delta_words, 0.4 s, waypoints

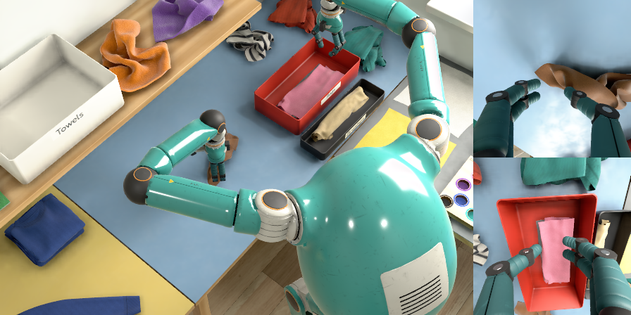R 245 1472 1461, 2 100 -3, 75 -3 -66, 32, tips 0 -25 145, 12 24 147, -12 24 147. L -117 1563 1044, 0 100 0, -11 0 99, 37, tips 0 27 146, 12 -26 147, -12 -26 147. Base. Camera 1614, -3 82 57, 100 4 0

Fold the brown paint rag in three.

R right 0 tipaway 0 close 1t500500500i500499500m500499500 L away 1 tipaway 0 open 3t500501500i500498500m500498500 B500500500
